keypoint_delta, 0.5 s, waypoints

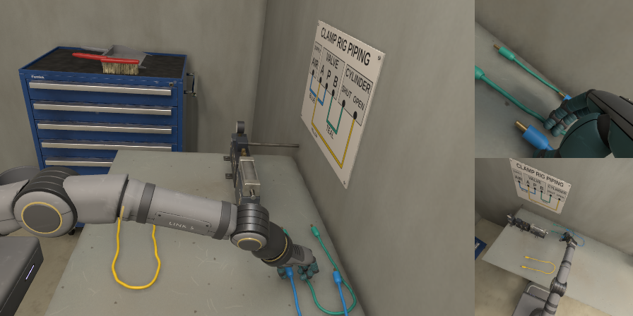R 165 558 525, 4 98 22, 99 -6 12, 26, tips 12 21 104, 20 58 105, 6 60 106. Base. Camera 571, 4 48 87, 100 -9 0

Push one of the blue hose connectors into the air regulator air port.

R501504500520499503484501497t500503500i500495500m500493500 B500500500
